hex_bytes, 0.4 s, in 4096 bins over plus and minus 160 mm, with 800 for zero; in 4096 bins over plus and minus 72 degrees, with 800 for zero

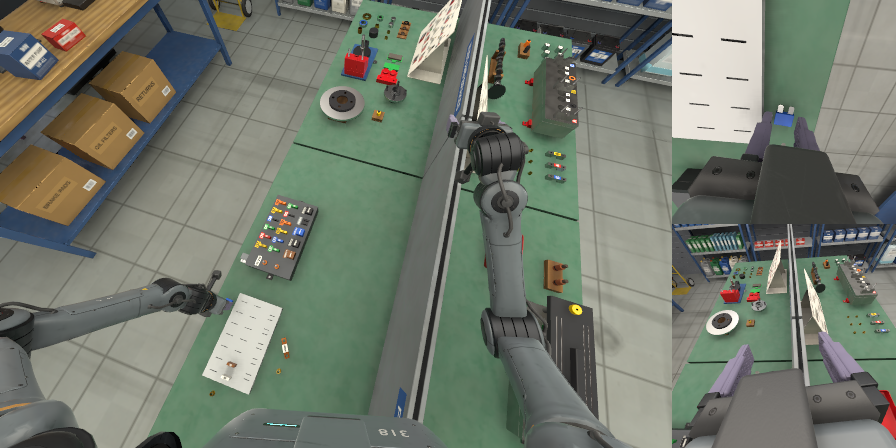R 343 463 450, 23 49 84, 97 -9 -22, 94. L -419 935 45, 0 100 0, -92 0 40, 34. Base. Camera 974, 0 93 36, 100 0 0

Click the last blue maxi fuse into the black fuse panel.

8008008008008008000007F980D8EB7F58078109B8800800800
